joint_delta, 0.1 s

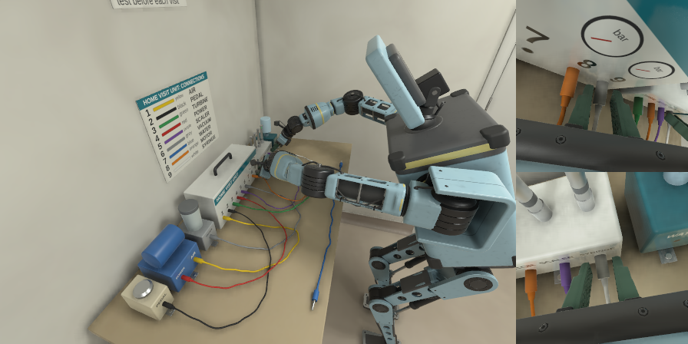R joints 126 42 -118 72 76 -38 -138, 734 -354 50, 63 -1 -78, 0 -100 1, 28. L joints 116 -6 -113 48 75 -26 -95, 732 -112 47, 64 -44 -63, -1 -83 56, 24. Torso joints 401. Base. Camera 304 817 729, 35 -75 -56, -93 -37 -9

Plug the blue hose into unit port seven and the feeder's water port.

R545530478574470475557500 L550555481633399470652500 B500500500
